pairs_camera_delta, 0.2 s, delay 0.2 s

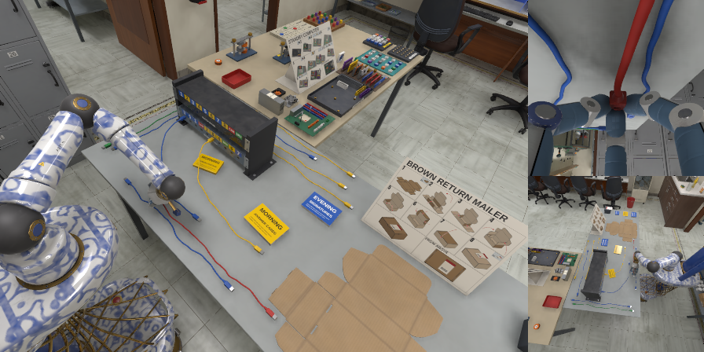R -417 71 1072, -54 13 83, -83 5 -55, 6, tips 0 -13 145, 12 9 145, -5 3 145. Base. Camera 944, 8 -64 -77

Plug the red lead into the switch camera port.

position x=+1 y=-8 z=-10 rotation rx=+0.0 ry=-0.1 rz=+0.0 grip=-6 thumb thumb_x=+0 thumb_y=+8 thumb_z=-4 index index_x=-11 index_y=-9 index_z=-6 middle middle_x=+10 middle_y=-6 middle_z=-6 | base forward=+0 left=+0 turn_left=+0.0
